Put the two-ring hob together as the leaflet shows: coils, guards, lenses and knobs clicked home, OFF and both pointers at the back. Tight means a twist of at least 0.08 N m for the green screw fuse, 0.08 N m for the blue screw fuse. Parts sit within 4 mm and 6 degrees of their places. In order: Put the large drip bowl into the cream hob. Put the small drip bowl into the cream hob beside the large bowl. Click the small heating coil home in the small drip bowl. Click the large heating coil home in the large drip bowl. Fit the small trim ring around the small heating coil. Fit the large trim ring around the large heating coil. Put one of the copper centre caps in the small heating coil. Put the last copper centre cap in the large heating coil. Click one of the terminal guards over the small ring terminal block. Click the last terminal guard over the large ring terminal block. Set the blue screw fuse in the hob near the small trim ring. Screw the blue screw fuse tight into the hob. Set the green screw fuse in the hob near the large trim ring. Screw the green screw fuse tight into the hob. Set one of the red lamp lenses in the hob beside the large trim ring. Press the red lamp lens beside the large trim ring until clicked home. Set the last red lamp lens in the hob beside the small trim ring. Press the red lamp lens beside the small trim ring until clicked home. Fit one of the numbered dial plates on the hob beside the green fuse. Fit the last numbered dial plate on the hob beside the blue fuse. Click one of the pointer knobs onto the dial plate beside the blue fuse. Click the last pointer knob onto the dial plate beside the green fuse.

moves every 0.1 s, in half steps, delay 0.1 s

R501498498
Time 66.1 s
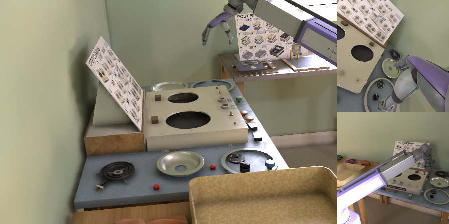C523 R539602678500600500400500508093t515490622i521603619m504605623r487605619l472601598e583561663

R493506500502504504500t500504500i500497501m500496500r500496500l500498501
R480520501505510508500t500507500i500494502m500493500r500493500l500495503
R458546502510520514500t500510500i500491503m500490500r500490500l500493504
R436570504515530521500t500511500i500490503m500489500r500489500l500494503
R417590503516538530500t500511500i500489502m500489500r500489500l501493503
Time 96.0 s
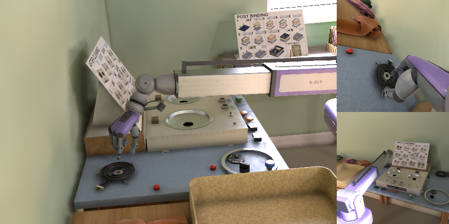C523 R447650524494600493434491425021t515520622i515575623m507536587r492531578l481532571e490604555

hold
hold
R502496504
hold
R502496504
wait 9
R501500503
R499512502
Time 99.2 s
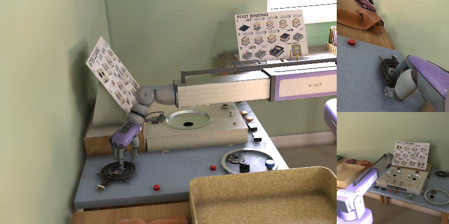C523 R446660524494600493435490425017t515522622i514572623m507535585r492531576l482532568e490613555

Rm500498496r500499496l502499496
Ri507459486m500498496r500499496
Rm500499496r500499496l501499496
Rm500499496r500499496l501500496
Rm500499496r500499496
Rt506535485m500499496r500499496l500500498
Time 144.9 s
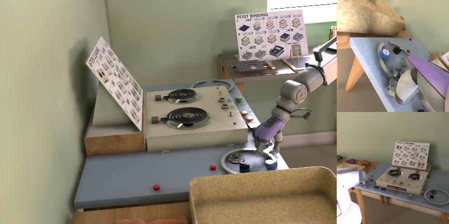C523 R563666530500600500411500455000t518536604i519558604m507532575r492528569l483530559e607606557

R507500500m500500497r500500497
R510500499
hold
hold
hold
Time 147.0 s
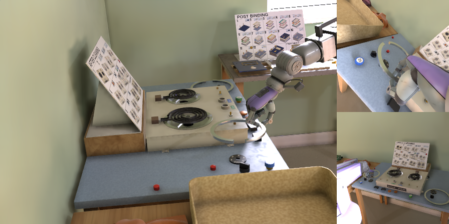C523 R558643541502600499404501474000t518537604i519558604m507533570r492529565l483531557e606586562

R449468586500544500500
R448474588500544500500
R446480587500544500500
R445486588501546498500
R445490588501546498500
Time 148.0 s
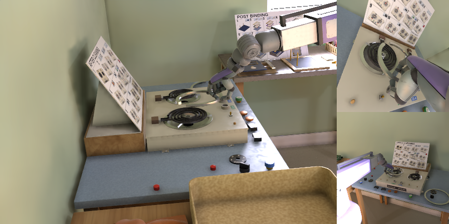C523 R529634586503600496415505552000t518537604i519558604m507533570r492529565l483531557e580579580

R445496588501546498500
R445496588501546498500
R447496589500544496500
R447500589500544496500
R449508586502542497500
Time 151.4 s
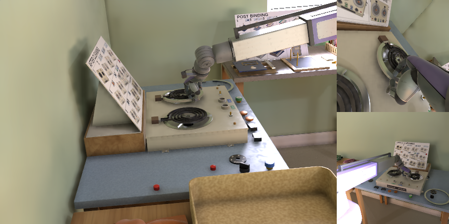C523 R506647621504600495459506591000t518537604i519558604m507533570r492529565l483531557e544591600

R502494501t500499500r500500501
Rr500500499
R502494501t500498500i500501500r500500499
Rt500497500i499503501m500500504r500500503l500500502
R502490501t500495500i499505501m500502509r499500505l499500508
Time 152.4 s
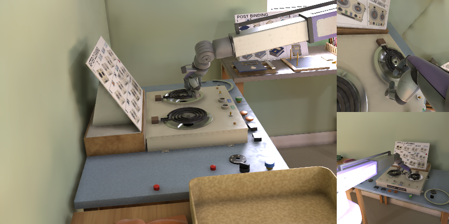C523 R507642621505600496459506591003t517531604i518565605m507534581r491531575l482531567e544587600

Rm500501503l500501502
Rm500501503l500500502
Rm500501502
R505498503t500498500i500501500
R514498516501496503500m500501501
R526498533501490503500
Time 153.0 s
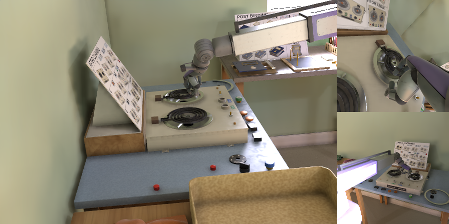C523 R506641621505600496459506591004t517531604i518565605m507535586r492531578l482532570e544585600

R545498560501482503500
R561500582499474502500i500501500
R573506600501470503500
R576510607501468503500
R578512608501466503500
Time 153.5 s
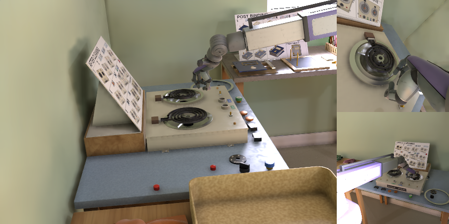C523 R518642637504600497444505583007t517529604i518566605m506536587r492531578l482532570e559586615

R578512608501466503500
R578514608502468504500
R576514607502468504500
R578516608502466504500
R578518608501466503500
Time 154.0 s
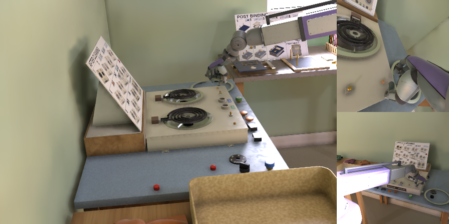C523 R538646667501600498421502561007t517529604i518567605m506536587r492531578l482532570e582589642

R576522607502468501500
R572522602503470502500
R564528589503472502500
R551530569502478501500
R531528544502486501500
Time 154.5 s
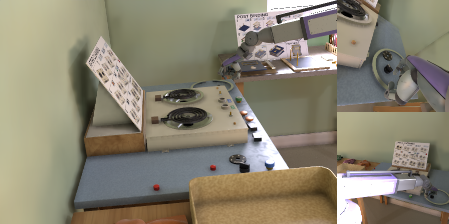C523 R555652692499600499408500539007t517529604i518567605m506536587r492531578l482532570e601594669

R516522520
R504512505501498498500
R502502501
hold
hold
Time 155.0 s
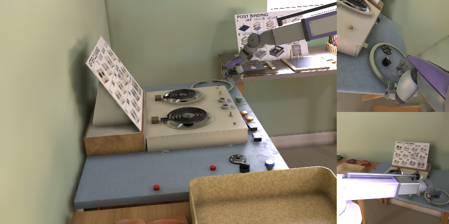C523 R558656696500600500406500535007t517529604i518567605m506536587r492531578l482532570e604598675

R501510498
R501520498500498500500
R500530500
R500532500
R501532498
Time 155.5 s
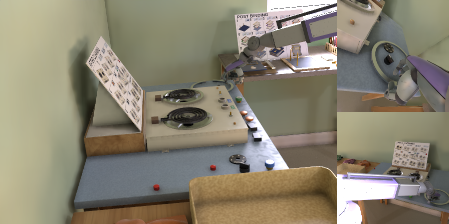C523 R558659696500600500406500534007t517529604i518567605m506536587r492531578l482532570e604601676

R501526498
R502520501
R502512501
R502506501
Ri499500501
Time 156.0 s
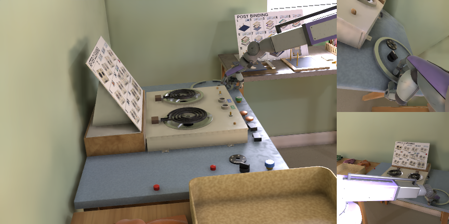C523 R558666696500600500406500534007t517529604i518566604m506536587r492531578l482532570e604607676

hold
Rt500502500i499499501
Rt500505500i500496501
hold
Ri500496500
Rt500502500i500496500
Ri500496500
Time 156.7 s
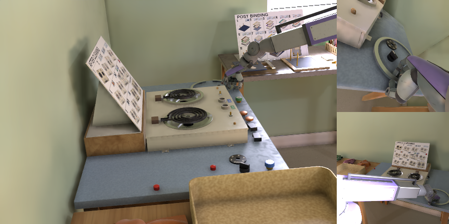C523 R558666696499600500406499534000t517534604i518562604m506536587r492531578l482532570e604607676

R501502498t500502500i500496500
Rt500503500i501496500
Rt500502500i500500501
Rt500502499i500498499m500500499r500500499l500500499
Rt501505497i501495497m500498496r500499496l501500497
Rt501507496i501492496l502499496
Rm500498496r500499496
Rt501508496i502491496m500498496r500499496l502500496
Rm500498496r500499496l501499496
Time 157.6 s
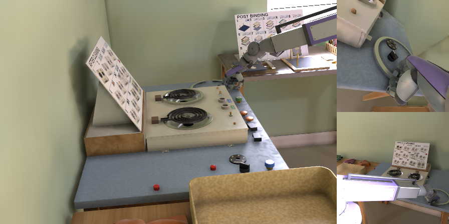C523 R558666696500600500406500534000t518536603i519558603m507534583r492531575l483531567e604607676

Rm500499496r500499496
Rm500499496r500499496l501499496
Rm500499496r500499496l501500496
Rm500499496r500499496
Rm500499496r500499496
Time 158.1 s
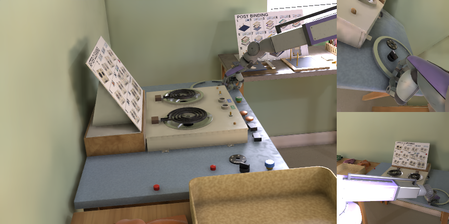C523 R558666696500600500406500534000t518537604i520558604m507532577r492529570l484530561e604607676

Rm500500496r500499496l500501498
R501498498
R501488498
R500470500m500501498r500501497
R502446501
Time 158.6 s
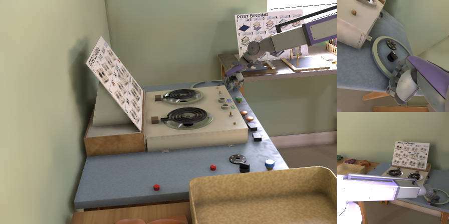C523 R558665696500600500406500534000t518537604i520558604m507532572r492528566l483531557e604606676

R502424501
R500412496502498501500
R494410487502494501500
R485420471500486500500
R472436451500476500500
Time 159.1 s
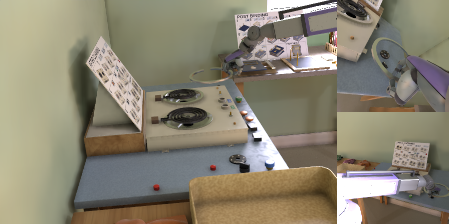C523 R558647695500600501405500532000t518537604i520558605m507533570r493529564l483531557e605591674

R461454434502466501500
R454464420502460501500
R450470415500458500500
R450474415500458500500
R451480414500456500500
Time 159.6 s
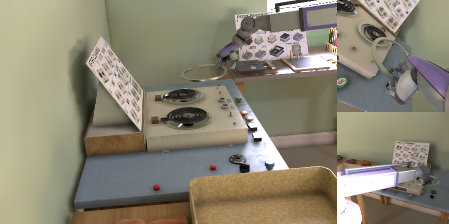C523 R548635679500600502400500504000t518537604i520558605m507533570r493529564l483531557e597581667

R451486411500456500500
R448488411500454500500
R448492411500454500500
R448494411500456500500
R449496412501456498500
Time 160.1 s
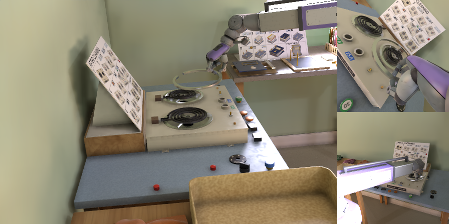C523 R535632656500600504406502466000t518537604i520558605m507533570r493529564l483531557e583578657

R449494410501456498500
R451494411500456500500
R449494410500454500500
R448496411499454497500
R449496412499456497500
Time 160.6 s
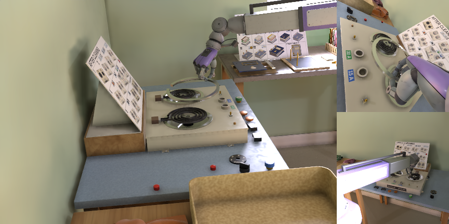C523 R521631632500600506429504430000t518537604i520558605m507533570r493529564l483531557e565577645

R449498412499456497500
R452502416501458498500t502507496i501491493m500500499
R454508420501460498500
R464520434498468499500
R476536456498478499500
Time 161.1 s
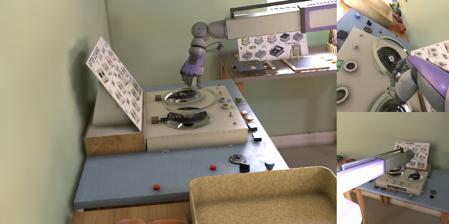C523 R510632612500600508456507411000t518536604i520558604m507533570r493529564l483531557e543577630

R488542478498488499500
R498536492
R503522499
hold
R501500503
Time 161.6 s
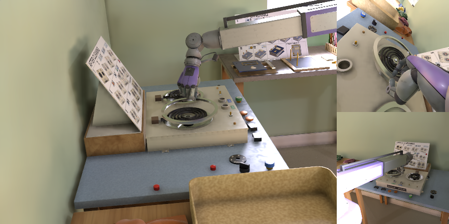C523 R507641605501600507466507406000t519536604i521558603m507533570r493529564l483531557e537585626

hold
hold
R501502503502502501500
R497506505503504502500
R497514505
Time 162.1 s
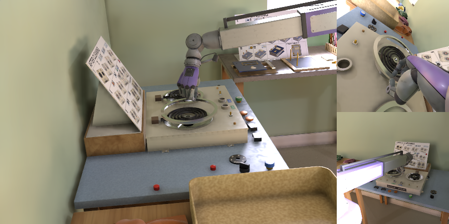C523 R506642606500600508465508407000t519536604i521558603m507533570r493529564l483531557e537585626

R497518505502504501500
R500520504
R502516501
R502512501t501508495i500492495
R502506501
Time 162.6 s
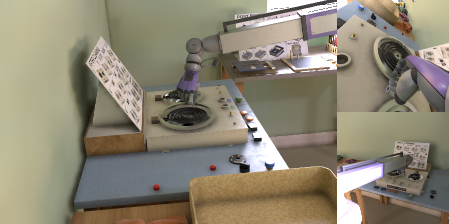C523 R505646607500600510463509408000t519536604i520558603m507533570r493529564l483531557e537589625

hold
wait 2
Rt501504498i501496498
Rt501500500i500500499r500500499
R502494501t500499500i500501500r500500501
Rr499500500
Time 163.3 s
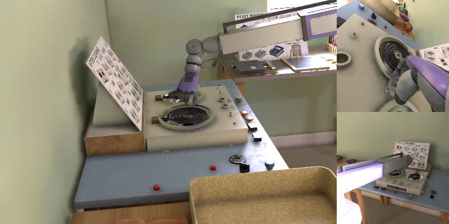C523 R505647607500600510463509407000t519536604i519558604m507533570r493529564l483531557e537590626

R503494499t500498500i500501500r500500499
R503494499t500498500r500500499
R502486501t500495501i499505501m500500505r500500503l500499504
R502478501t499496500m500501505r499501506l500500504
R502472501m500502511l499501509
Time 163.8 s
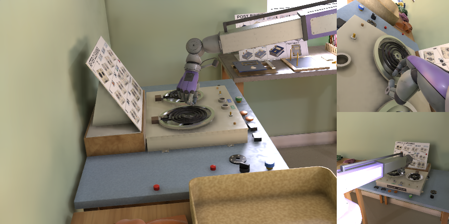C523 R505646606500600509463509407000t519533604i519560604m507533570r493529565l483531557e537589625

R503470499m500501506l500500507
R502478501m500500508r500501503l500500503
Rm500501506r500501503l500500505
Rr500501503
Rr499501503
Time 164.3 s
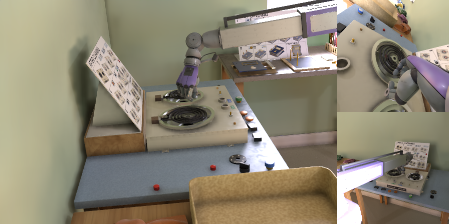C523 R505641606500600509463509407003t518531604i518564604m507533582r492530573l482531565e537585625

Rm499501502r499501503l500501502
Rm499501502l501501502
Rr500500502
Rm500501501l500501502
Rm500501501l500501501
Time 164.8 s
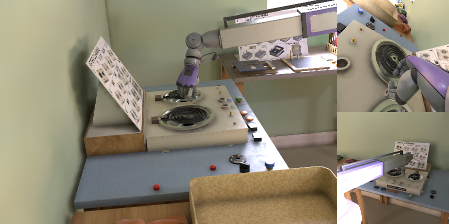C523 R505641607500600509463509407004t518531604i518564605m506535586r491531577l482531569e537585625

R500498500t500502500i500498500
R485498497503504507500t500505500i501496500
R467496493506508513500
R438496489509514523500i501496499
R414496485511518531500t500502499
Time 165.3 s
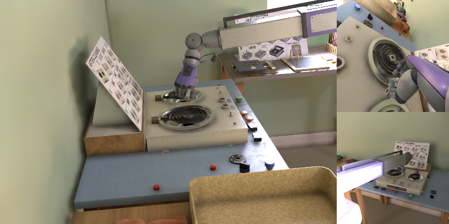C523 R502641606496599511460509409000t518534604i519561605m506536587r491531579l482532570e536585624

R400496481512520536500t500502500
R399498480511520538500t500499499i500498499r500500499
R413506484509518534500t500502498i500495498m500499498r500499497l501500498
R434512488506514528500t499500500i499500500m500501500r500500499l501500500
R461516494504508519500t500503499i500498499m500500499r500500499l501500500
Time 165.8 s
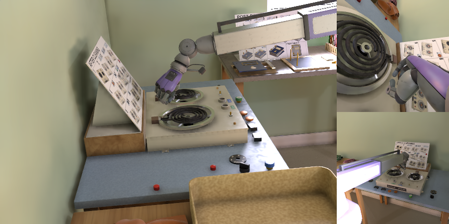C523 R478641602473594522445503417000t518536603i519558603m506536586r491531578l482532570e529588614

R485516497t500500501i500503501m500501501r500500501l500500502
hold
hold
R502498501
hold
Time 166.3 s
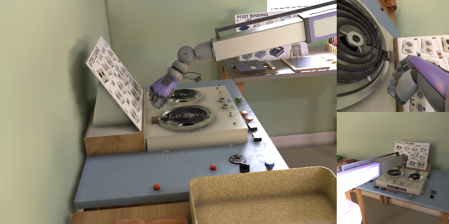C523 R472644601466591525442500419000t518537604i519559604m506537586r491531579l482532570e528592612

hold
R502502501500502500500
R502508501
R503516499
R502522501
R504522500
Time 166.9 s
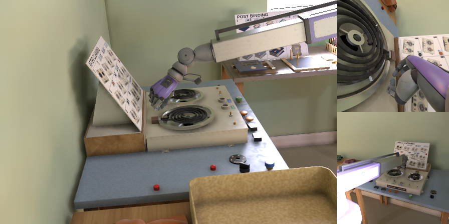C523 R472646601466591525441500419000t518537604i519559604m506537586r491531579l482532571e528594611

R504514500
R507506500
R508500498
R510498499
R508496498
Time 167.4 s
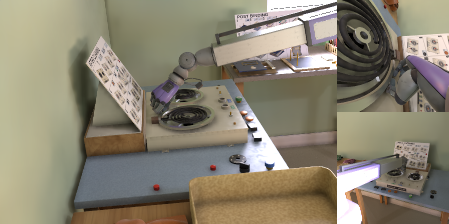C523 R473650600466591525441500419000t518537604i519559604m506537586r491531579l482532571e529597611

R508496498
hold
R506498499
hold
hold
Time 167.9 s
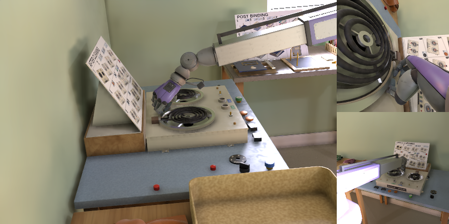C523 R475650600466591525441500419000t518537604i519559604m506537586r491531579l482532571e530597611

Ri499500500
R503498502
R506498502
hold
R507496500
hold
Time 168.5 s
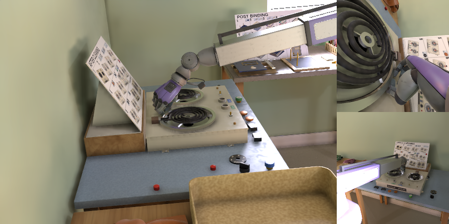C523 R475650600466591525441500419000t518537604i519559604m506537586r491531579l482532571e531597610

hold
hold
R499496502
R498492503499502502500
R501480506497504501500
R511468505494510501500t500498500i500502501
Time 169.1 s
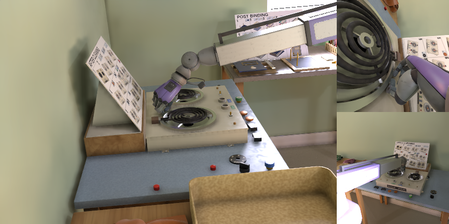C523 R475649600466591525440500420000t518537604i519559604m506537586r491531579l482532571e531597610

R541462503487526501500t500494500i499505501
R573464502479544503500t500491501i499508501
R604472501472562503500t499489500i498510501
R624482499467574503500t499489502i498511501
R633492500467582503500t499491502i499510500
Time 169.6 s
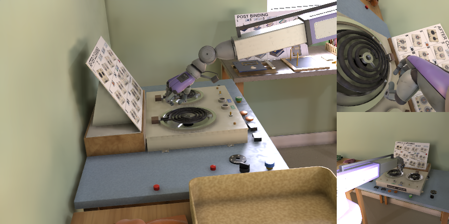C523 R488642600471593521420489440008t517529604i518566605m506537586r491531579l482532571e547592608

R633496500469582499500t499494501
R634502499471584498500t500497500
R634506499474584495500
R631510499477586495500
R630514501479586491500
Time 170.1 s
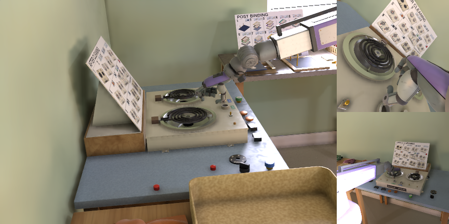C523 R522642600484598511402483511022t517520605i517576605m506537586r491531579l482532571e582591596

R629524503480584490500
R628532502484584487500
R609538501489572488500
R585540501492556487500
R554536502495536490500
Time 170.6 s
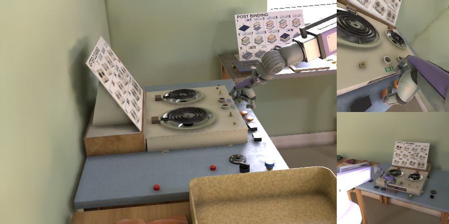C523 R556649600496600501437496577022t517520605i517576605m506537586r491531579l482532571e601592585

R525528502
R509516501500506496500
hold
hold
hold
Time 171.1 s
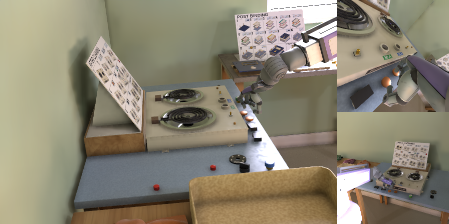C523 R561654600499600500446500584022t517520605i517576605m506537586r491531579l482532571e603596583

hold
hold
R499500502
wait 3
R501514503
R502528504
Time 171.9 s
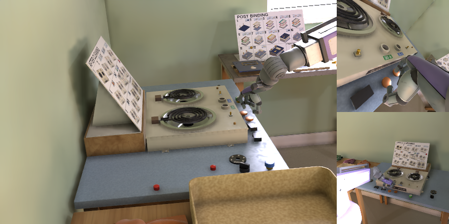C523 R561654600500600500446500584022t517520605i517576605m506537586r491531579l482532571e602596583

R503538502
R503540502
R502532501
R501522503
hold
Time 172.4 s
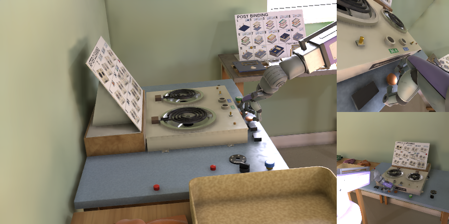C523 R561663600500600500446500584022t517520605i517576605m506537586r491531579l482532571e602603583

hold
hold
Rt500503499i500497501
R502500501t500504498i500495500
hold
Rt501504499i501495500
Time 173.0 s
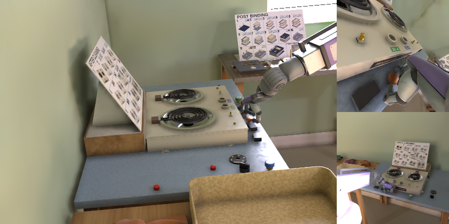C523 R561664600500600500446500584017t517523604i517573605m506537586r491531579l482532571e602604583

Rt501504500i501495500
Rt501504500i501495500
Rt500501500i499500500
Ri500498499m500499499r500500498l501500499
Rt500503499i501495498m500498496r500499496l501499497
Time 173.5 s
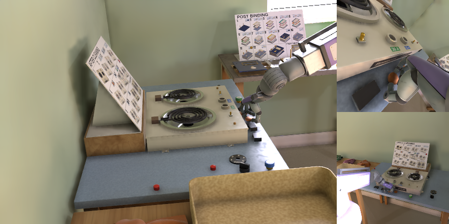C523 R561664600500600500446500584013t517525604i517570606m506536586r491531579l482532571e602604583

Rl502499496
Rt500505499i501494498m500498496r500499496l502499496
Rm500498496r500499496l502500496
Rm500499496r500499496l502500496
Rm501499496r500499496l501499496
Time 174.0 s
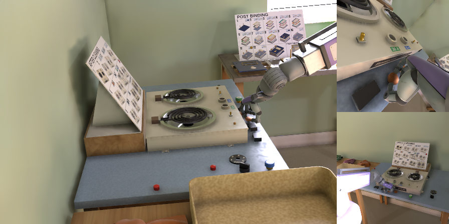C523 R561664600500600500446500584010t517526604i518568605m506534581r492530574l483531565e602604583

Rt501505498m501499496r500499496l501499496
Rm500499496r500499496
Rm500499496r500499496l500500498
Rm500499496r500499496l500501498
R500494500
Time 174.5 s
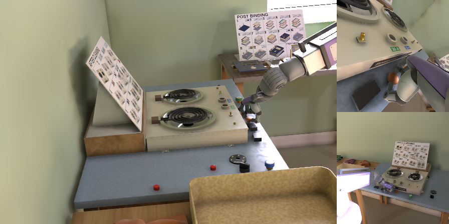C523 R561664600500600500446500584009t518526604i518568605m507532575r492528569l484530559e602604583

R502488501m500500497r500500496l500501499
R502470501
R501448503500498500500
R494422506i501494498m500501498r500500497l500500499
R485408512500494500500
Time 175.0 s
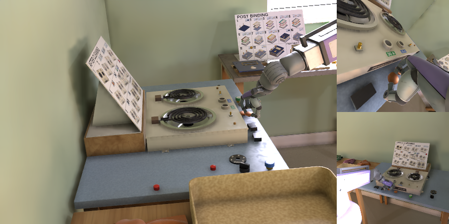C523 R561657600500600500445500584009t518526604i518568605m507532571r492528566l483531557e602600583

R465414525500488500500
R443430540500482500500
R421450552500476500500
R410466558499472502500
R405482562499470502500
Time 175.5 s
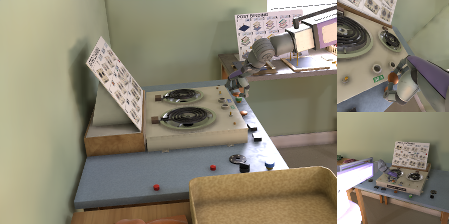C523 R548639608501600500434500575009t518527604i518568606m507533570r492528564l483531556e595584591

R403488566499468502500
R403494566501468503500
R401496565501468503500
R400496566501468503500
R400496566501468503500
